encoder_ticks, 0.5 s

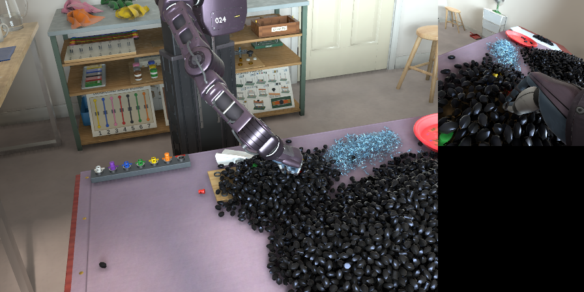R joints 57 13 -47 22 91 -75 -69, 553 -104 38, -31 14 -94, 40 92 0, 0, tips 12 32 105, 14 47 106, 5 37 60, -8 34 54, -18 33 48. Torso joints 664. Base. Camera 1402 -781 733, -76 42 -49, 52 85 -7
2694,2201,1509,2299,3082,1200,1258,0,12,32,105,14,47,106,5,37,60,-8,34,54,-18,33,48,664,0,0,2048

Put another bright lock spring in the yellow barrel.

2660,2311,1460,2545,3117,1199,1404,0,13,37,104,14,43,105,5,37,60,-8,34,54,-18,33,48,663,0,0,2048
